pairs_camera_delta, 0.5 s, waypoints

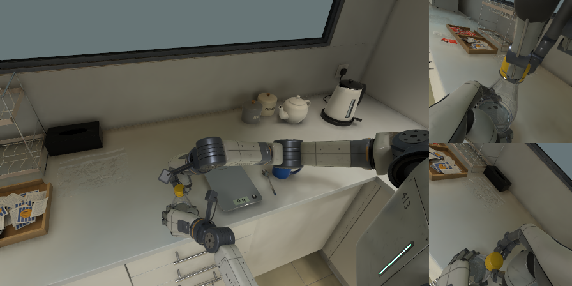R -95 125 696, -5 78 62, -62 -51 59, 21, tips 12 27 124, 23 65 125, 7 61 124, -10 43 56, -22 42 51. L -102 207 785, -5 -6 100, 100 1 5, 39, tips 16 -21 123, 21 -72 125, 4 -78 125, -13 -82 121, -28 -88 110. Camera 754, 5 -78 -63

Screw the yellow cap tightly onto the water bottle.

R: position x=+0 y=-1 z=-1 rotation rx=+0.0 ry=+0.4 rz=+0.3 grip=+7 thumb thumb_x=+0 thumb_y=-5 thumb_z=+0 index index_x=+0 index_y=+4 index_z=+0 middle middle_x=+0 middle_y=+5 middle_z=+0 ring ring_x=+0 ring_y=+0 ring_z=+0 little little_x=+1 little_y=+0 little_z=+0 | L: position x=+1 y=-1 z=+0 rotation rx=-0.5 ry=-1.3 rz=-0.4 grip=+7 thumb thumb_x=+0 thumb_y=+5 thumb_z=+0 index index_x=+0 index_y=-5 index_z=+0 middle middle_x=+0 middle_y=-4 middle_z=+0 ring ring_x=+0 ring_y=-4 ring_z=+0 little little_x=+0 little_y=-4 little_z=-1
